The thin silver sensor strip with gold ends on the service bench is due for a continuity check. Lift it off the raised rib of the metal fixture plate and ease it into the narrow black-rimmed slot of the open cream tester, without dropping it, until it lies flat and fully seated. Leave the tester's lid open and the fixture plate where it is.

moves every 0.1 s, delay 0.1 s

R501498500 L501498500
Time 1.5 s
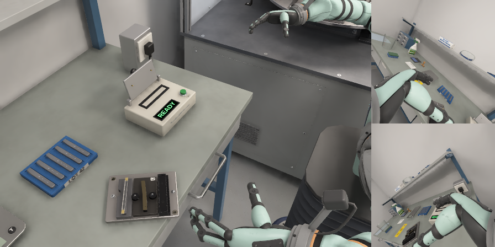C545 R562620462457516411410503544081t513490603i518589604m503590605e667636515 L517611317464524590591487539081t513510603i518411604m503411605e599655269

Lm500501500
Li498500500m500516499
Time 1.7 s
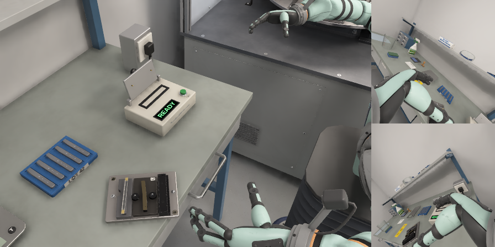C545 R562620462457516411410503544081t513490603i518589604m503590605e667636515 L517611317464524590591487539081t513510603i518411604m503411605e599654269

Li496500500m500537488
Li496500500m501547468
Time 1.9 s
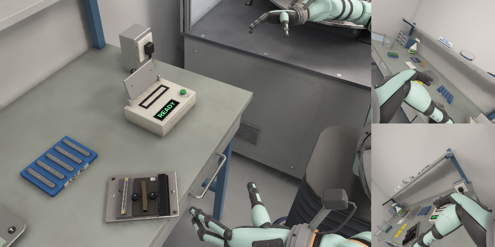C545 R562620462457516411410503544081t513490603i518589604m503590605e667636515 L517611317464524590591487539078t513510603i516411604m503428603e599654269

Li497500500m502536463
Lm501516473
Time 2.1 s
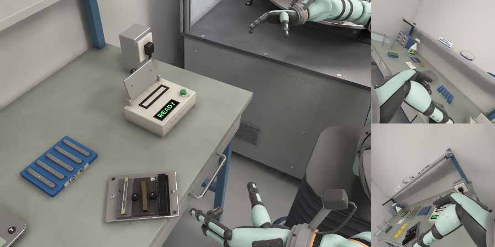C545 R562620462457516411410503544081t513490603i518589604m503590605e667636515 L517611317464524590591487539062t513510603i514411604m504459578e599654269

Lm501504488
Lm500501494
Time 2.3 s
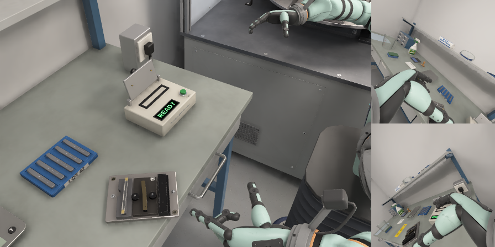C545 R562620462457516411410503544081t513490603i518589604m503590605e667636515 L517611317464524590591487539061t513511603i513411604m505463567e599654269

Lm500500496
L499500501t500494501i500505501
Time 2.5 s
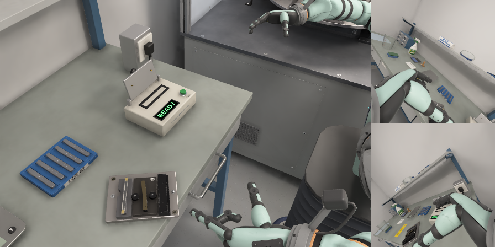C545 R562620462457516411410503544081t513490603i518589604m503590605e667636515 L517611317464524590591487539061t513511603i513411604m505463564e599654269

L495502503498500501500t500491500i499510498
L488504506496500501500t500488495i500512494
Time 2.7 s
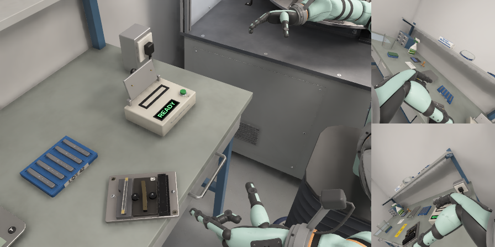C545 R562620462457516411410503544081t513490603i518589604m503590605e667636515 L516612318464525590591488540053t513505604i513417605m505463563e598655269

L480507511494500502500t500487488i500513487
L471510516490500503500t500489488i500511489
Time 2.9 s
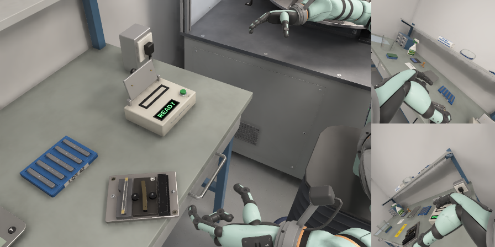C545 R562620462457516411410503544081t513490603i518589604m503590605e667636515 L511613320464528589591491540039t513497600i513426598m505463563e594654269

L465513520486500503500t500489491i500510493e465494500
L465514523483501504500t501489496i501510498
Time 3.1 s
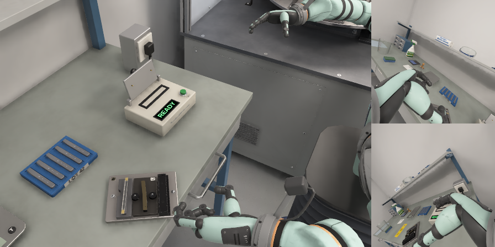C545 R562620462457517411410503544081t513490603i518589604m503590605e667636515 L503617324464537586592497540029t513490592i513433592m505463563e586653269

L468514524482501505500t501491498i501510499
L473515525482500505500t501490499i501512500
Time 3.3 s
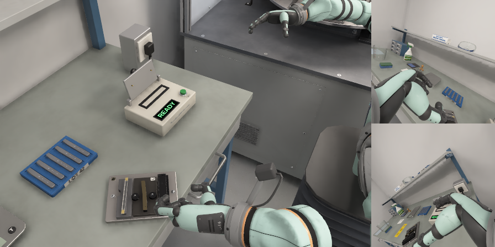C545 R562620462457517411410503544081t513490603i518589604m503590605e667636515 L496621330464547581592505539020t514484591i514439592m505463563e579650269

L477515526482500505500t501492500i501511500
L481515526482500505500i501505500
